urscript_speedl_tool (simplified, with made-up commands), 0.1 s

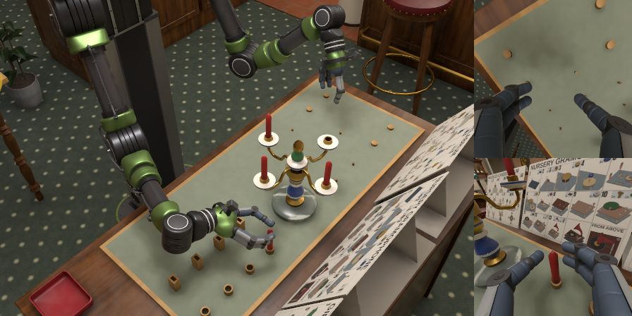R 38 1004 710, 95 31 -9, -9 0 -100, 27, tips 0 -23 146, 12 21 147, -12 22 147. L 264 967 1216, 0 100 0, 27 0 -96, 65, tips 0 41 145, 12 -40 146, -12 -40 147. Base. Camera 1112, -3 72 69, 100 4 0

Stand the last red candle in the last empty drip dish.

right: speedl(in_tool([0.000, 0.000, 0.000, 0.00, 0.00, 0.00]), a=5)
right: rq_move(199)
right: set_thumb([0.000, 0.000, 0.000])
right: set_index([0.000, 0.000, 0.000])
right: set_middle([0.000, 0.000, 0.000])
left: speedl(in_tool([0.000, 0.000, 0.000, 0.00, 0.00, 0.00]), a=5)
left: rq_move(124)
left: set_thumb([0.000, 0.000, 0.000])
left: set_index([0.000, 0.000, 0.000])
left: set_middle([0.000, 0.000, 0.000])
set_base([0.000, 0.000, 0.00])
